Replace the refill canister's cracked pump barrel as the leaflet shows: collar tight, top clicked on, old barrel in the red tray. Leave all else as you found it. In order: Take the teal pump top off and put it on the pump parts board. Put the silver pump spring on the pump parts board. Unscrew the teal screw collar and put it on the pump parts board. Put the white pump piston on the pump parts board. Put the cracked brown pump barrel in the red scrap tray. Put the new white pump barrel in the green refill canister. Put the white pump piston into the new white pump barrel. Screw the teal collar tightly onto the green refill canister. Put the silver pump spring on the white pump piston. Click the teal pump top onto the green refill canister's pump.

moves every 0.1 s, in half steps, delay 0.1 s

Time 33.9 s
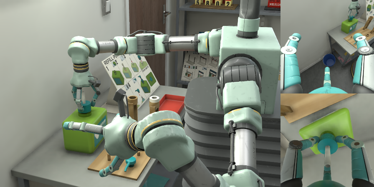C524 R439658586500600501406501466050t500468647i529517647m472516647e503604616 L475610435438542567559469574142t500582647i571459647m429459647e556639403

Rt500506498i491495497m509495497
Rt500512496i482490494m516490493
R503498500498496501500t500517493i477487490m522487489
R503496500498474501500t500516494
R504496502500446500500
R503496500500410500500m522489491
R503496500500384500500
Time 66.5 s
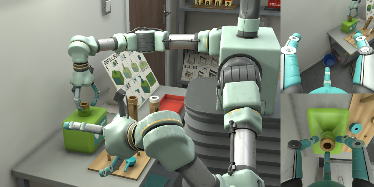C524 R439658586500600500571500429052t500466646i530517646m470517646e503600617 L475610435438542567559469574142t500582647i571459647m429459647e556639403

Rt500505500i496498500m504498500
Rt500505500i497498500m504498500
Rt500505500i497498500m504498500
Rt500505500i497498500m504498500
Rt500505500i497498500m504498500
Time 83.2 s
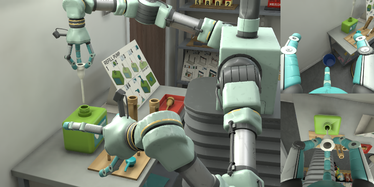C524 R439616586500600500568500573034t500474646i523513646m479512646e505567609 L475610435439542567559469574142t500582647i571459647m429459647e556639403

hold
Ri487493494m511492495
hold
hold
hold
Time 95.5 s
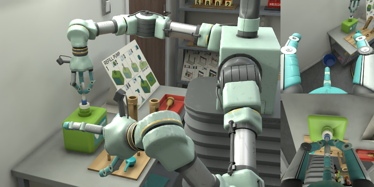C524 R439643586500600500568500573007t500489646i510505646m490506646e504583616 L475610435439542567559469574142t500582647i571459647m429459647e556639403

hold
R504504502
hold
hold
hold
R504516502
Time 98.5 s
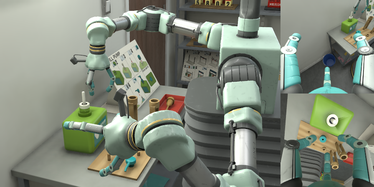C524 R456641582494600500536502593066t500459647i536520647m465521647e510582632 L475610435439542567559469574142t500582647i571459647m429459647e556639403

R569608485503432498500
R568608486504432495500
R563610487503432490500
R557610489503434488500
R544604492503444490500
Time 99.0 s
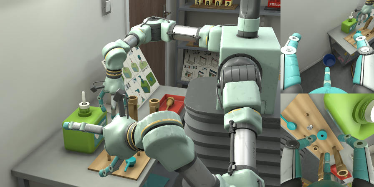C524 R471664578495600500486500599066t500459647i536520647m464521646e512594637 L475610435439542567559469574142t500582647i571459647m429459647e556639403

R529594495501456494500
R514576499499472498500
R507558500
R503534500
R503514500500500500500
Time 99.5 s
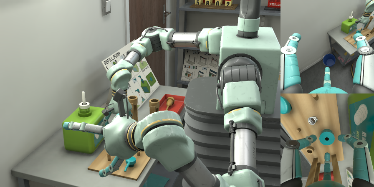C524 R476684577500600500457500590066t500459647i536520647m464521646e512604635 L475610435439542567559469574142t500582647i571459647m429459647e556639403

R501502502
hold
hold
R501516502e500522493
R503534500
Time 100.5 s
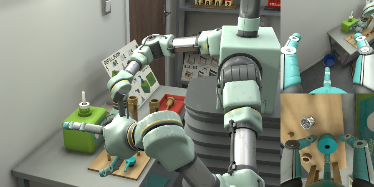C524 R477694577500600500457500590066t500459647i536520647m464521646e512612634 L475610435439542567559469574142t500582647i571459647m429459647e556639403

R503498500
hold
Rt500504500i496498500m503498500
Rt500505500i495498500m504498500
Rt500505500i495498500m504498500
Rt500505500i495497500m504498500
Rt500505500i495497500m504497500
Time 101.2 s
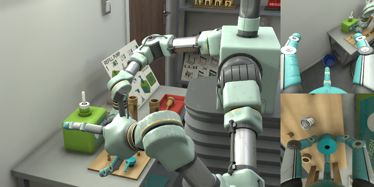C524 R477694577500600500457500590057t500464647i531518647m468519647e512612633 L475610435439542567559469574142t500582647i571459647m429459647e556639403

Rt500505500i495497500m504497500
Rt500505500i495497500m504497500
Rt500501500i499499500m504498500
Rt500503499i496497498m504498499
Rt500507497i491494496m508495497
Rt500512496i486492494m512493495
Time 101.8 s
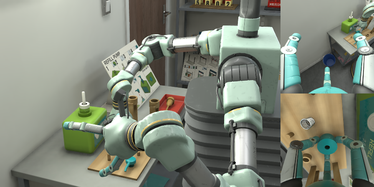C524 R477694577500600500457500590048t500468647i527516647m472516647e512612633 L475610435438542567559469574142t500582647i571459647m429459647e556639403

Rm512493495
R501494502
R501472502i488492496
R501446502t500510497
R495416504501492502500
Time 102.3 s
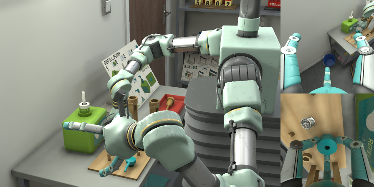C524 R476692577500600500456500590046t500469646i527516646m472516646e512611634 L475610435439542567559469574142t500582647i571459647m429459647e556639403

R489398506501484504500
R475386507500474507500
R464382509500472510500
R454380512502470509500
R446380516500470507500
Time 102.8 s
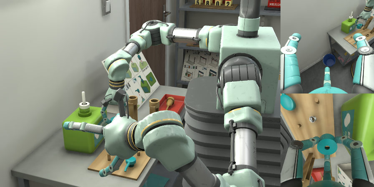C524 R471671578495600500444497583046t500469646i527515646m472516646e512597636 L475610435438542567559469574142t500582647i571459647m429459647e556639403

R444380515501468504500
R441382515501468502500
R439382516503468498500
R435386517504470495500
R426394518502470493500
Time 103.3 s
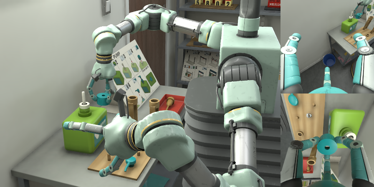C524 R458646581494600500427496568046t500469646i527515646m472516646e511579633 L475610435438542567559469574142t500582647i571459647m429459647e556639403

R417408520501470492500
R419430519501472492500
R429454519501478494500
R452490513500486497500
R474518509500492500500
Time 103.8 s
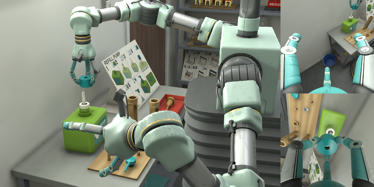C524 R442630585500600500415500552046t500469646i527515646m472516646e507570617 L475610435438542567559469574142t500582647i571459647m429459647e556639403

R494530505
R501524504501498502500
R504512502
hold
hold
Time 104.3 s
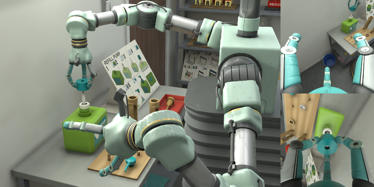C524 R440635586500600500413500550046t500469646i527515646m472516646e505573614 L475610435438542567559469574142t500582647i571459647m429459647e556639403

hold
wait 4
R505498504
hold
hold
hold
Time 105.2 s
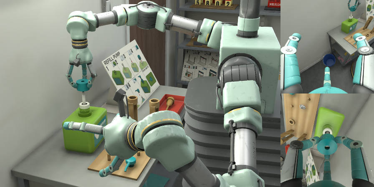C524 R440635586500600500413500550046t500469646i527515646m472516646e505573614 L475610435439542567559469574142t500582647i571459647m429459647e556639403

R504520502
R503544500497500500500
R503560500
R503558500
R504550502
R504546502
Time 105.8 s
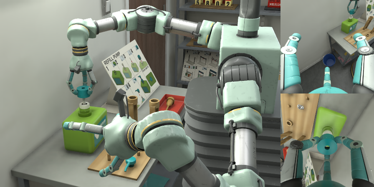C524 R440643586500600499413501550046t500469646i527515646m472516646e504578615 L475610435439542567559469574142t500582647i571459647m429459647e556639403

R504544502
R504542502
R504540502
R504536502
R503524500
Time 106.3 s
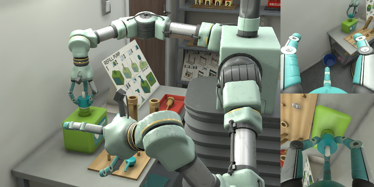C524 R440653586500600499413501550046t500469646i527515646m472516646e503584616 L475610435438542567559469574142t500582647i571459647m429459647e556639403

hold
Ri488494496
hold
hold
Ri490494497m513495496
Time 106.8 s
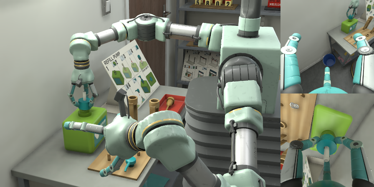C524 R440656586499600499413500550046t500469647i525515645m471515646e503586616 L475610435438542567559469574142t500582647i571459647m429459647e556639403

R502506503502516499500t500512496i489493497m515495496
R502506503502544499500
R502506503500580497500e498518494
R502508503500612497500t500513496m513494496
R504500502499634498500t500511497i484492495m512492496
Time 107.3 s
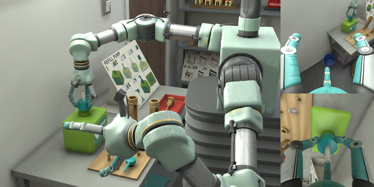C524 R440656586500600499425500567046t500470646i528515647m474516646e503587616 L475610435438542567559469574142t500582647i571459647m429459647e556639403

R505500504500646500500
R505500504500650500500
R505500504502650499500
R505500504499650498500
R505502504499650498500
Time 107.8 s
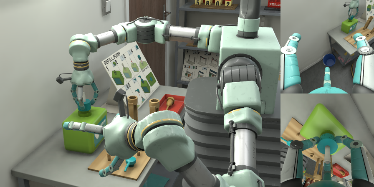C524 R439657585500600499519501598046t500469646i528515647m474516646e503589617 L475610435438542567559469574142t500582647i571459647m429459647e556639403

R505502504499650498500
R507502502500650497500
R507502502500650497500e498520494
R507502502500650497500
R507502502500650497500
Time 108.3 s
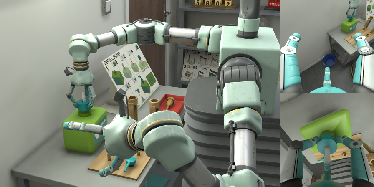C524 R439657586500600499596500528046t500469647i527515647m473515646e503591617 L475610435438542567559469574142t500582647i571459647m429459647e556639403

R507500502500650497500
R507502502500650497500
R507502502499650498500
R507502502499650498500e498526494 Le498498501
R506502501499650498500
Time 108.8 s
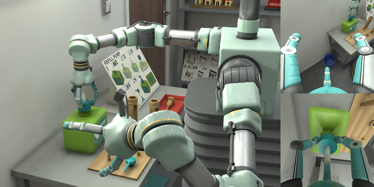C524 R439657586500600499569500427046t500469647i526515647m472515646e503594617 L475610435439542567559469574142t500582647i571459647m429459647e556639403

R506502501500650497500
R506502501500648497500
R506502501499648498500
R506502501499648498500
R506502501499634498500
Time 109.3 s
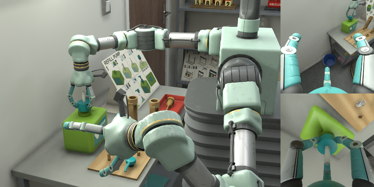C524 R439657586500600500467500406046t500470647i526516647m472515646e503598617 L475610435439542567559469574142t500582647i571459647m429459647e556639403

R504502502499608498500
R504500502500574500500
R504500502500540500500
hold
hold
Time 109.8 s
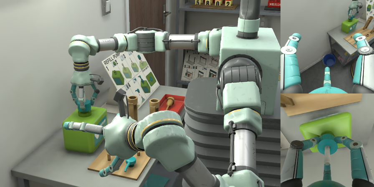C524 R440657586500600500412500452046t500470646i527516647m472516646e503601617 L475610435438542567559469574142t500582647i571459647m429459647e556639403

hold
Rt500508497i489494496m511495496
R504498502500496500500t500503499i496498499m504498499
R504500502500474500500t500499500i501500500m499500500
R504500502500444500500t500498500i502501500m498501500
R504500502500408500500t500496500i503501500m497502500
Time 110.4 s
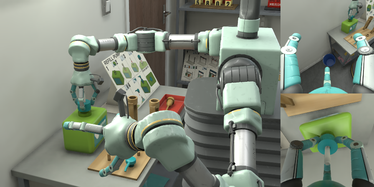C524 R440657586500600500415500447049t500469646i528517647m471516646e503601617 L475610435438542567559469574142t500582647i571459647m429459647e556639403

R504498502498384501500t500496500i504501500m497502500
R504496502498368501500t500491500i508504499m493504500
R504496502498362501500t500493500i506503499m495503500
R503494500500360500500m497502500e497490490 Le498498501
R503496500500362500500
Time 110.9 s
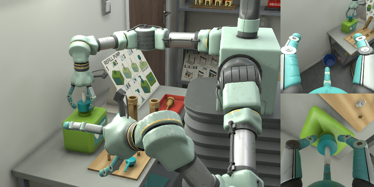C524 R440658586500600499487499401065t500460646i535521646m465520647e503598618 L475610435438542567559469574142t500582647i571459647m429459647e556639403

R503496500500362500500
R504498502500362503500
R504496502500360503500
R504496502500360503500
R504496502500360500500
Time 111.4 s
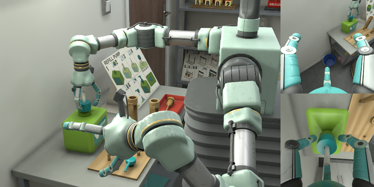C524 R440657586500600499578500438066t500459646i536521646m464520647e503595618 L475610435439542567559469574142t500582647i571459647m429459647e556639403

R503496500500360500500
R503496500500360500500
R503498500500362503500
R504498502500362503500
R502496503498362501500
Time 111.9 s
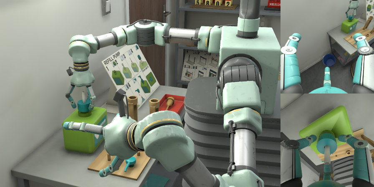C524 R440657585500600500594500535066t500459646i536521646m464520647e503592617 L475610435439542567559469574142t500582647i571459647m429459647e556639403

R504496502500362500500
R504496502500368500500
R503496500500388503500
R504496502498416501500
R504496502500450500500
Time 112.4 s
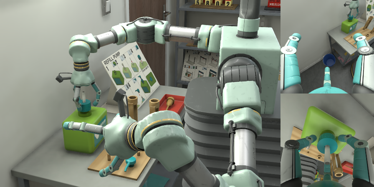C524 R440657586500600499527500596066t500459646i536521646m464520647e503589617 L475610435439542567559469574142t500582647i571459647m429459647e556639403

R504498502
R503498500500494500500
hold
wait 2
Rt500504500i497498500m504498500
Rt500505500i496497500
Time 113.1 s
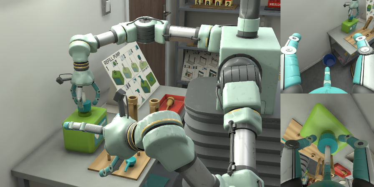C524 R440657585500600499511501599066t500459646i536521646m464520647e503589616 L475610435439542567559469574142t500582647i571459647m429459647e556639403

Rm504498500
Rt500505500i496498500m504498500
Rt500505500i496498500m504498500
Rt500505500i496498500m504498500
Rt500505500i496498500m504498500
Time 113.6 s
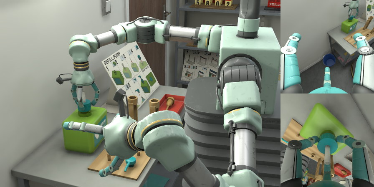C524 R440657586500600499512501599053t500466646i531518646m470517647e503589616 L475610435439542567559469574142t500582647i571459647m429459647e556639403

Rt500499500i501500500m504498500
R504498502500504500500t500499500i501500500m504497500
R504498502500526500500t500504499i496497499m503498499
R504498502500554500500t500509497i490494497m509495496
R504498502500590500500t500513496i484492495m513492494
R502498503500616500500t500513496e498518497
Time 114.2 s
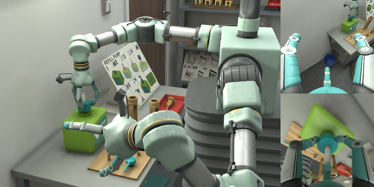C524 R440657586500600499524501597049t500468647i530517646m474516646e503589616 L475610435438542567559469574142t500582647i571459647m429459647e556639403

R502498503500632500500
R502498503500638500500m513492495
R505498504500640500500
R505498504500640500500
R505498504499640498500
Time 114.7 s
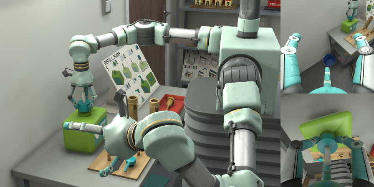C524 R439657585500600499592500539047t500468646i528517646m474515646e503592617 L475610435438542567559469574142t500582647i571459647m429459647e556639403

R505498504499640498500
R505498504499640498500
R505498504500640497500i488492496m514493495
R505498504500640497500
R507498502500640497500e498522491 Le496498501
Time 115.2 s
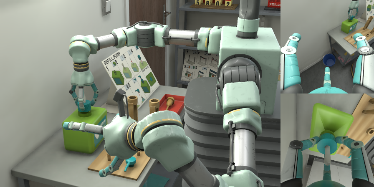C524 R439658585500600499581500441047t500468646i527517646m473514646e503594618 L475610435439542567559469574142t500582647i571459647m429459647e556639403

R507498502500640500500
R508498504499640498500
R507498502499640498500
R507498502499640498500i489491495m514494495
R508498501499638498500
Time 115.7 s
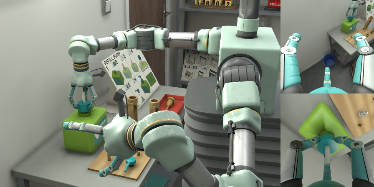C524 R439658586500600499491499400047t500469646i527518646m473515646e503598618 L475610435439542567559469574142t500582647i571459647m429459647e556639404

R508498501499632498500
R507498500499612498500i488490495m515492494
R507498500499584498500
R506498498500550500500
hold
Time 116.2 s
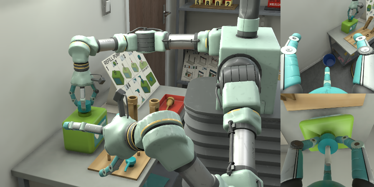C524 R439658586500600499417500445047t500470646i528517646m474517646e503601617 L475610435439542567559469574142t500582647i571459647m429459647e556639404

hold
hold
hold
R506496498499498498500t500505499i493495498m507495498
R506496498499494498500t500501500i499500500m501500500
R506496498499472498500t500498500i501501500m499501500
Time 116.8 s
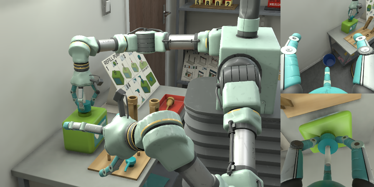C524 R439658586500600500411500454047t500470646i529517646m474517646e503601617 L475610435439542567559469574142t500582647i571459647m429459647e556639403

R506498501500444500500t500497500i503501500m498501500
R504498499500408500500t500496500i504501500m498502500
R503498500498382501500t500492500i507503500m494504500
R503498500498368501500t500493500i504502500m493504500
R504498502498362501500i503501500
